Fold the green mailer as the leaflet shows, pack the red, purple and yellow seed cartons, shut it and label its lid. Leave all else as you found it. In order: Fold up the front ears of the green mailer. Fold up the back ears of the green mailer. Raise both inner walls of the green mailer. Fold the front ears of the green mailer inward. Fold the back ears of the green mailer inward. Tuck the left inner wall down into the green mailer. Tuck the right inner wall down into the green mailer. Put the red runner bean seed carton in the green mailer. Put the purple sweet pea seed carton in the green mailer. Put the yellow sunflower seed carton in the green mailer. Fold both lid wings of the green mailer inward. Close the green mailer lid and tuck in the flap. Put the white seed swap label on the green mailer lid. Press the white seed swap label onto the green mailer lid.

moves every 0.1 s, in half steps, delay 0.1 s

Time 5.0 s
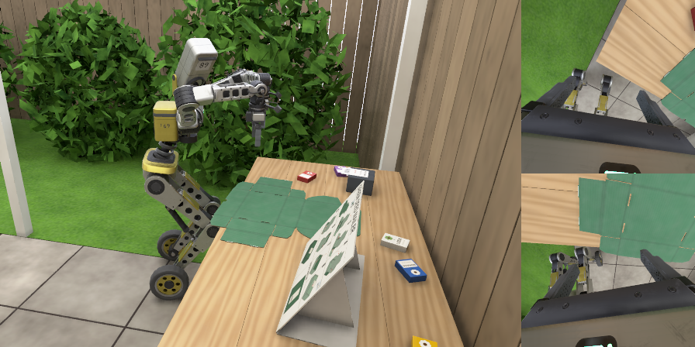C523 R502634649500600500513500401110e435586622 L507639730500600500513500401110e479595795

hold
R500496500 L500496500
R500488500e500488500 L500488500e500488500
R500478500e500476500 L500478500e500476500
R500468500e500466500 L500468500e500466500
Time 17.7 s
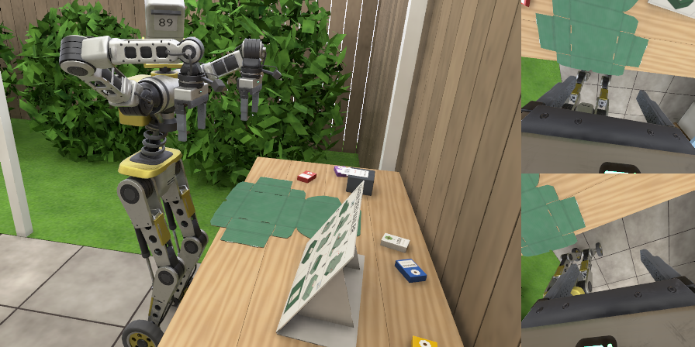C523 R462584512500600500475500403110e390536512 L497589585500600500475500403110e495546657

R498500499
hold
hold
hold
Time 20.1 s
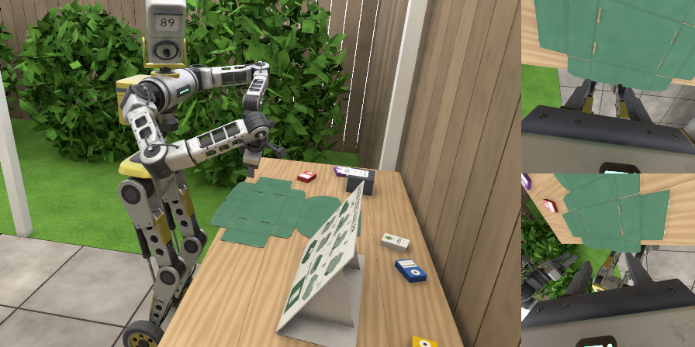C523 R506621555493584553484552416060e444600512 L495647629498600494476494403060e503573701

R574492607429472493500e628424588 L497580559
R553510581431486490500e594436579 L496576556497500501500
R506562550463508493500e524488523 L497576555
R453604512498526495500e456544462 L498572553
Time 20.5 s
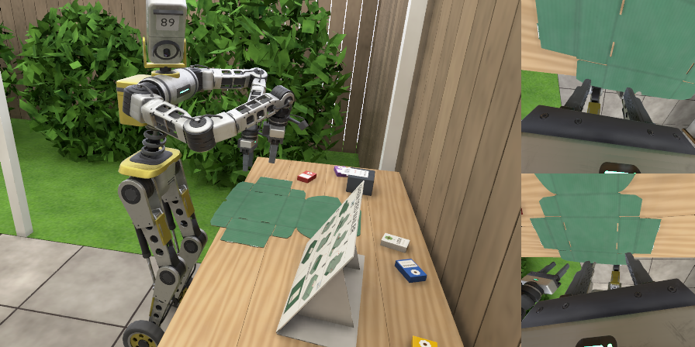C523 R516626574493599513495512401060e463589526 L495665642498600492476491403060e499582712

R412608466521538499500e395566415 L498566548
R382588445521540499500e360558404 L498558544
R362566450503528495500e357532419 L498546535
R360546471486510493500 L499532524498500499500
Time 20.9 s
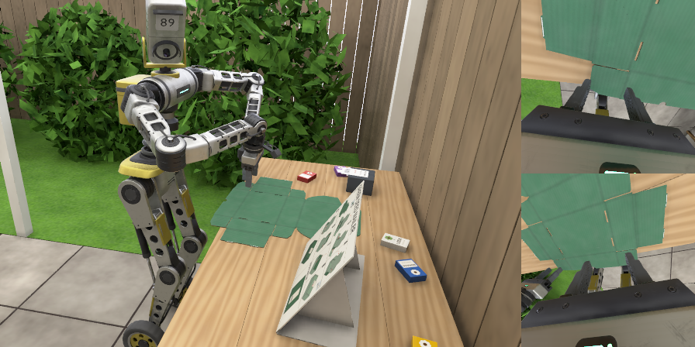C523 R492646565500598521471521407060e437600508 L494678651498600492476492403060e495587718

R377528496478494495500
R411534508479488498500 L501504503
R457564505488492501500
R488590501
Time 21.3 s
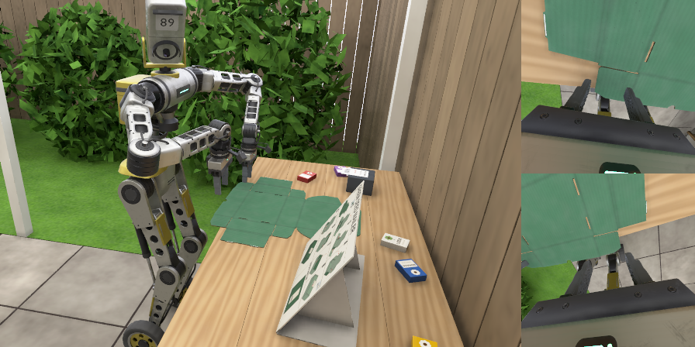C523 R473655565503600508476509403060e426602505 L494680652498600491476491403060e494588719

R498596499 L500498500
R500588500
R500574500
R500556500
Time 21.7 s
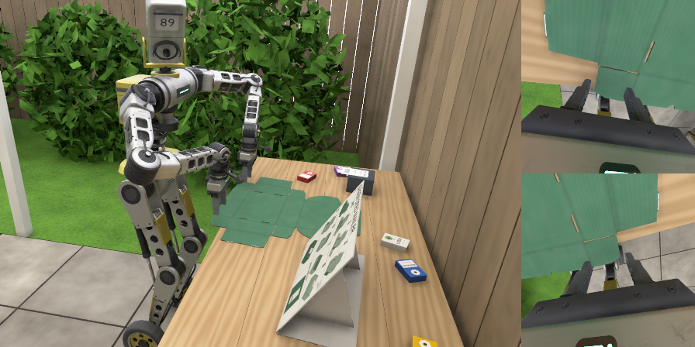C523 R473675565502600508476508403060e425609507 L494680652498600491476491403060e494588719

R500536500
R500518500
R500508500
hold
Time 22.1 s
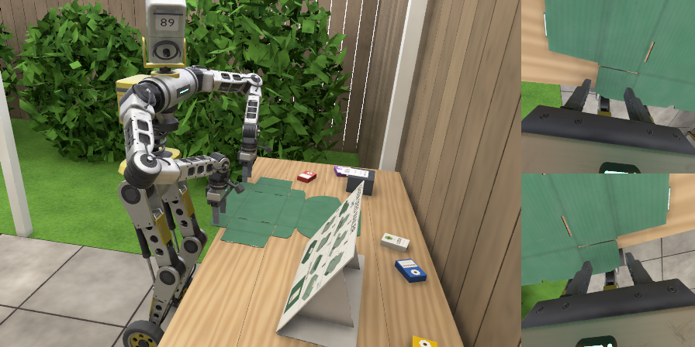C523 R473680565502600508476509403060e425611508 L494680652498600491476491403060e494588719

hold
R498516504 L503518499
R499530506 L503532499
R500530504 L500530500
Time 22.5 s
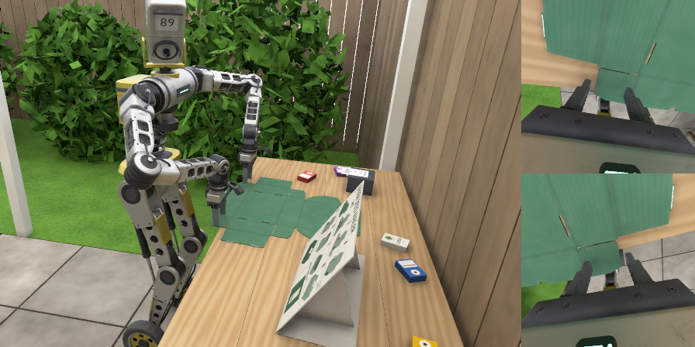C523 R473683566502600508476508403060e425613509 L495683652498600491476491403060e495590718

R502520501 L500520500
R500510500 L500512500
hold
hold
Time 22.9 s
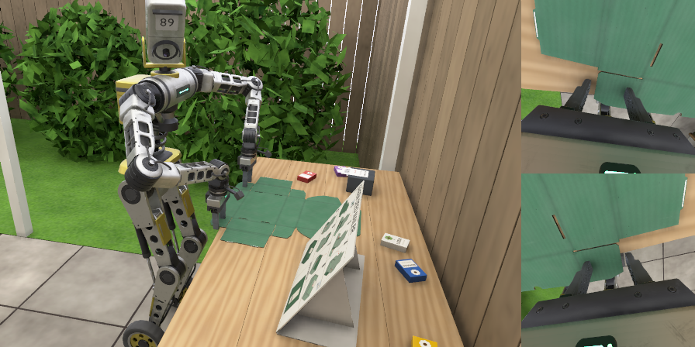C523 R473686566502600508476509403060e425614510 L495685652498600492476492403060e495591717

R502498501 L498506499
R503496504 L497504496
R506496514e513500505 L497504485
R506498523e518506509 L493502474
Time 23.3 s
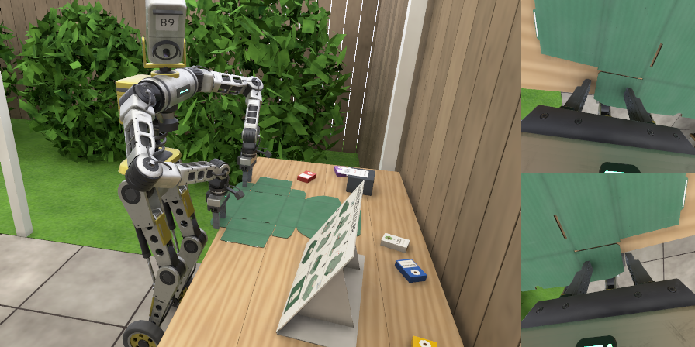C523 R473685568502600508476509403060e426614510 L495685652499600493476493403061e495592716

R503500515e512506506 L492502476
R502500510 L495502484
R501494512 L496496487495502502500
R501486512 L496488487
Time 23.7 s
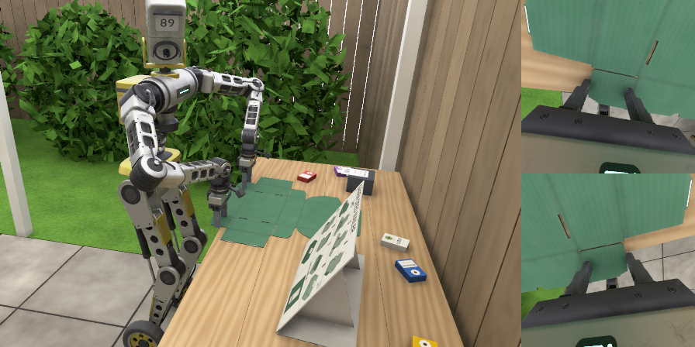C523 R473685568501600506475506403062e428615511 L494685650498600494476494403062e496592715

R503478513 L497478485
R503474515 L497472485e502484501
R503470520 L496468482e504482497
R504466522 L494464477e504484497
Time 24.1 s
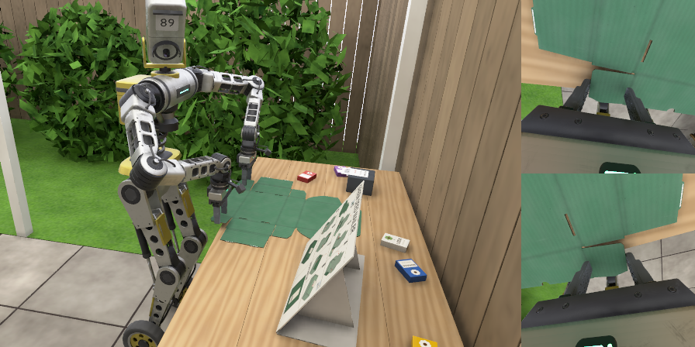C523 R474680569501600506475506403062e428613510 L494680649498600494476494403062e497589715

R506464528 L493464474e504486496
R504470527508498497500 L493470474493502501500e504488497
R500492504515500497500 L498492495485502503500e486496529
R493518478523500494500 L505514521477500506500e465506556
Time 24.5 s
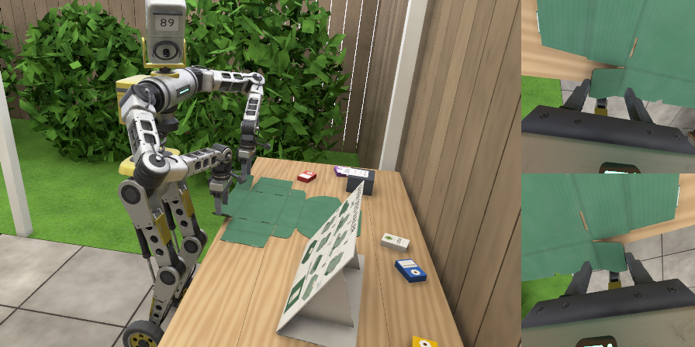C523 R474674571502599510476510404061e429611510 L493674647498599490476490404061e496586717

R489532465529500492500 L509530536471500508500e451512569
R489532463530500493500 L508532538470500507500e450512564
R497524480525500495500 L505526521475500505500e467508539
R502516501516500495500 L499516497482500504500
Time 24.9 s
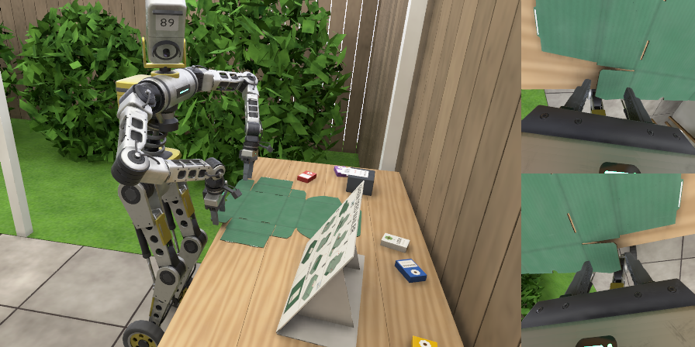C523 R472680565507595530477531408060e416607504 L495681654492595470477469408060e487589729

R508508524509500496500 L496506473490500502500
R510498539505500498500 L490498461495500502500
R510478539504500500500 L490478461495500502500
R510458539507500499500 L490460461493500501500
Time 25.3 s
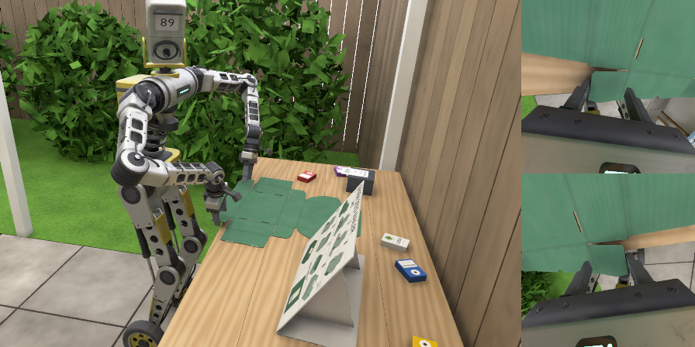C523 R474680571509593535477536410061e418609505 L493680647491593465477464410061e488590727

R510450543508500497500 L489450456493500501500
R511450553513498497500 L486450448489500504500
R514462556513500497500 L486462444487500504500
R516478557513500496500 L486476444487500504500e519498476
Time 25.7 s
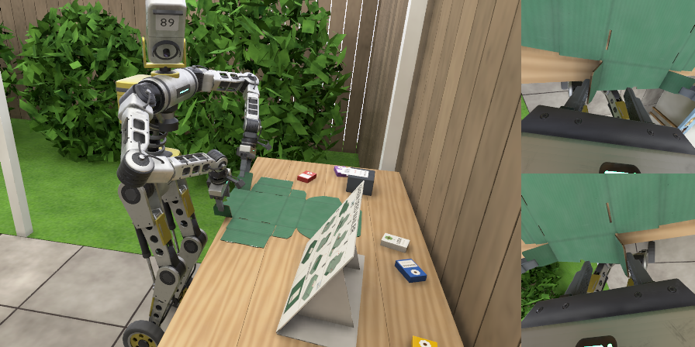C523 R477670582510590542478543413061e422611507 L491670637489590458478457413060e491589724

R514492556515500497500 L486492444485500503500
R513506554513500497500 L487506446486500502500
R513520549511500496500 L487520451487500503500
R511528544511500496500 L488530458492500503500
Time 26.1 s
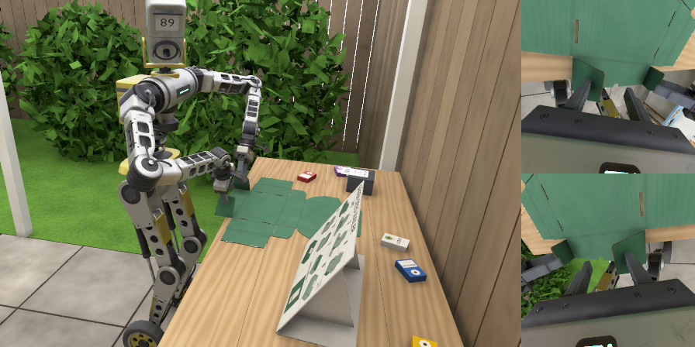C523 R480671594513585551479552417060e426616511 L488670625487585449479448417060e494592718

R507534530508500497500 L493534470493500501500
R503534520505500498500 L495534479493500501500
R502528510504500500500 L498528490495500502500
R502520505504500500500 L500520496
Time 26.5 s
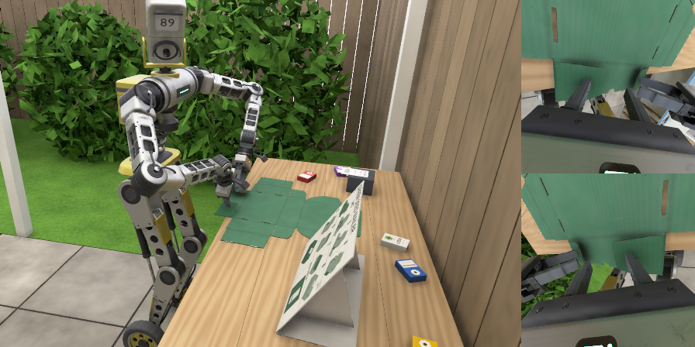C523 R481677599513583555480556420060e427621515 L486677620486583445480443420060e495598714

L498510499497500501500
R500504500
hold
hold
R499480497495500502500e510488494 L501480503505500498500
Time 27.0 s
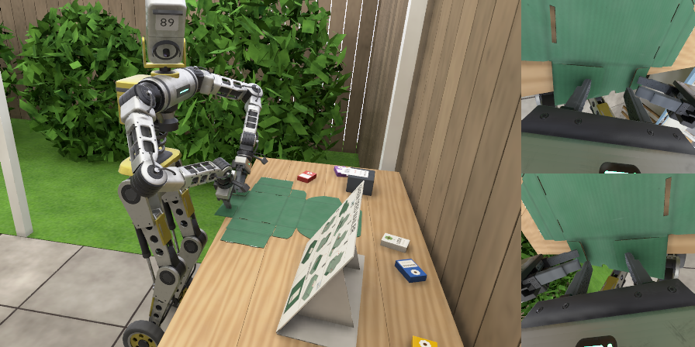C523 R481678599514582555480557420060e427621515 L486678620486582444480443421060e495599714

R496454489487500503500e517476488 L502456510513500497500
R494446472480500503500e518468487 L507446526521500495500
R489454456472500506500 L510454543528500494500
R486468444469500509500 L514466556533500492500e507448504
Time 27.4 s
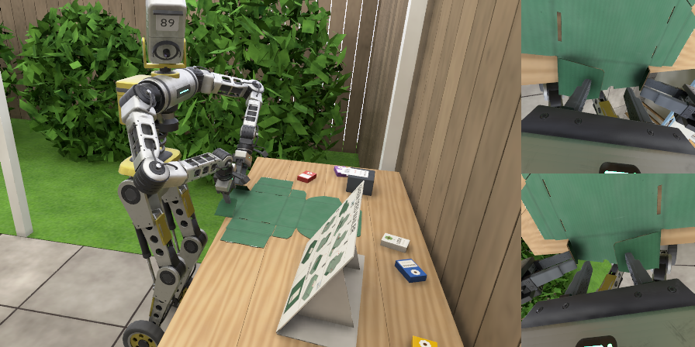C523 R480669594512588545479547414060e430615512 L487669624489588455478453414060e496591715

R486476439466500510500 L516476562533500492500
R487472446469500509500 L513472554532500494500
R494468459472500506500 L515468541528500494500
R521488463482500504500 L537486521518500496500
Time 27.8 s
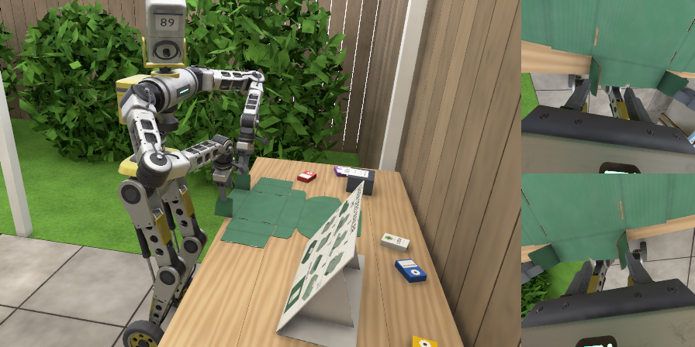C523 R477663583506597523477524406060e433609511 L491663636494597477477476406060e497582715

R551512465491500504500 L563514508510500498500
R575528458495500502500 L587530501507500499500
R589534449495500502500 L602534502505500498500e513510471
R592536446495500502500 L606534502505502498500e514510469
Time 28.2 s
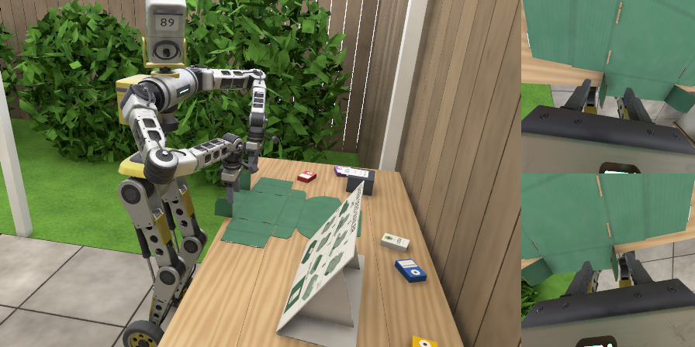C523 R489666574504599516476516404060e439609513 L506666638496599485476484404060e499583711

R594536447493500501500 L607534505505500498500e515514463
R594536447494500499500 L608536503506500496500
R594532447494500499500 L606534502506500496500
R586532450494500499500 L599532503505500498500
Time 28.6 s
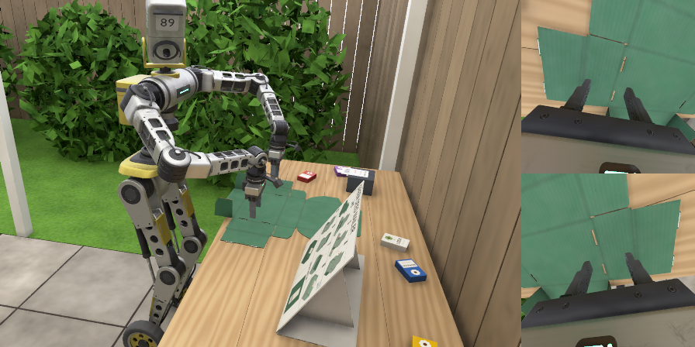C523 R510673562502599512476512404060e448610520 L529673638497599489476489404060e503588701

R578528457496500500500 L589528502504500497500
R562522466 L568522503
R543516477 L548516502
R524508488 L527510500
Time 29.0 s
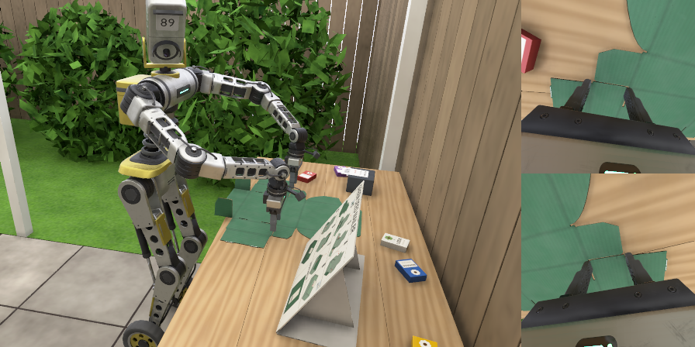C523 R525679553501600509476509403060e457610529 L547679639497600491475491403060e504594691

hold
R501500498498500499500 L502500501
hold
hold
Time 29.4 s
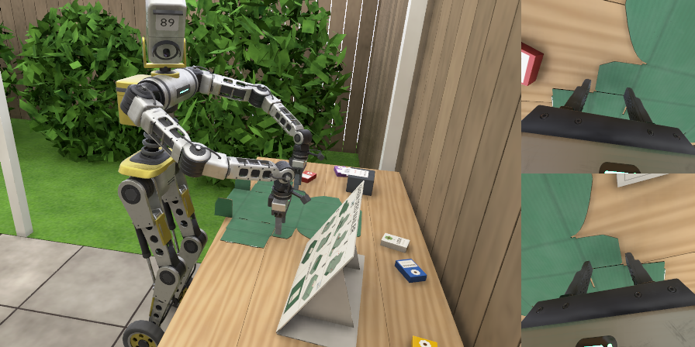C523 R527680552502600509476509403060e458610530 L549680639498600491475491403060e504595690

hold
R502516501 L502516496
R504530500 L503530495
R504530502 L501528494
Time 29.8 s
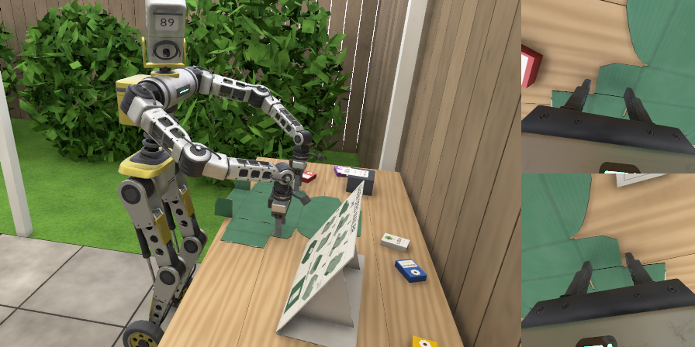C523 R527683552502600508476509403060e458612532 L549683639498600492475491403060e503597688

R503518504 L501518494
R503508515 L497510485e502500483
R506504523 L494504477
R504502518e508496506 L494504477
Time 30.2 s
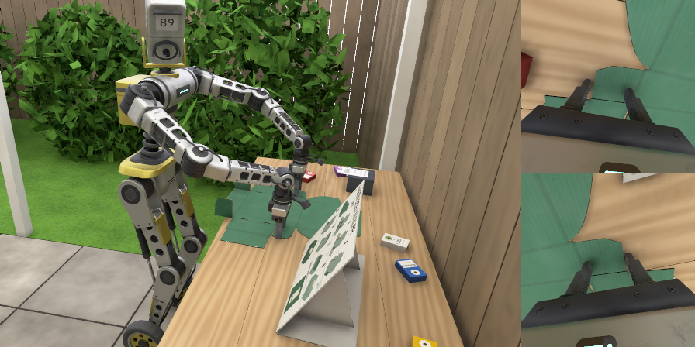C523 R528685554502600508476508403061e459613534 L549685636498600493476492403061e504597685

R504500511 L497502485
R504494511 L496496487
R503486513 L496488487
R502478514 L496478487
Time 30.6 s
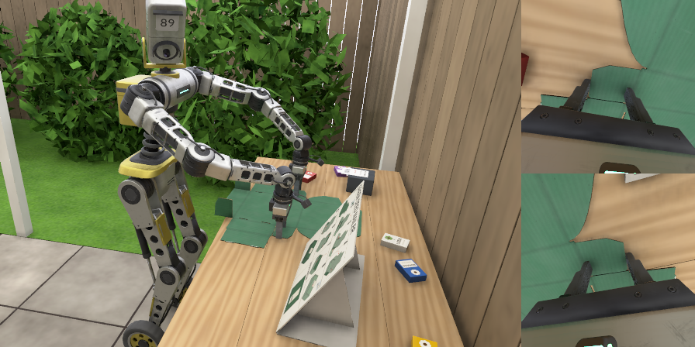C523 R528684554501600507475507403062e460612533 L549684636498600493476493403062e504597685

R503472515 L495472484
R506468519 L495468479
R506466523 L494466477
R506464528 L492464471
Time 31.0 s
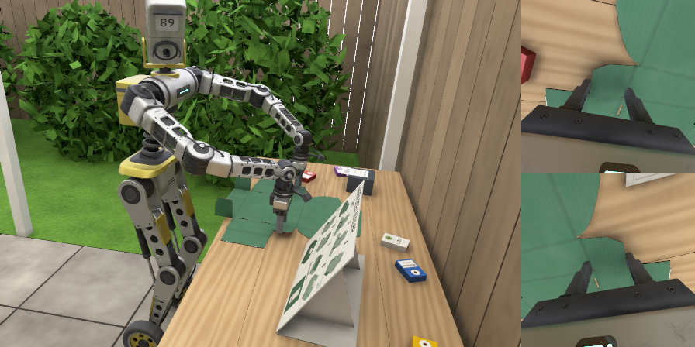C523 R529678556501600506475507403062e460609532 L549678635498600493476493403061e504593686

R506470528505500498500 L491470473
R500492504513500496500 L498492495487500504500
R493516478523498494500 L505516521477500506500
R489532463529498492500 L508532538471500508500
